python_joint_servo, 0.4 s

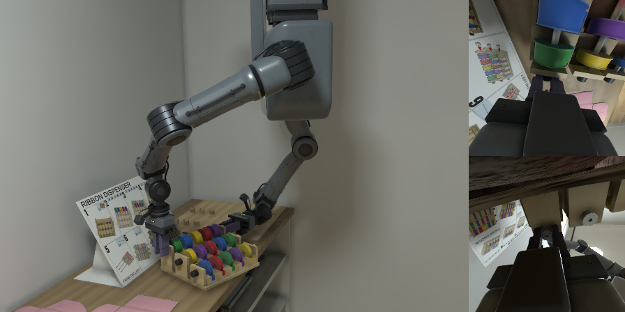R joints -28 12 9 65 -68 41 143, 228 -179 83, 72 70 0, -70 72 1, 23. L joints 68 4 -115 70 -58 -12 21, 426 13 85, 0 0 -100, -70 72 0, 19. Torso joints 761. Base. Camera 205 1434 677, -2 -98 -20, -100 2 -3
right.servo_j([-0.495, 0.203, 0.159, 1.139, -1.190, 0.707, 2.491])
right.gripper.move(0.023)
left.servo_j([1.184, 0.073, -2.006, 1.223, -1.007, -0.212, 0.372])
left.gripper.move(0.019)
torso.move(0.761)
base.move(0.000, 0.000, 0.000)

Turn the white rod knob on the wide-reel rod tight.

right.servo_j([-0.463, 0.147, 0.269, 1.083, -1.321, 0.619, 2.985])
right.gripper.move(0.038)
left.servo_j([1.184, 0.073, -2.008, 1.223, -1.007, -0.212, 0.368])
left.gripper.move(0.000)
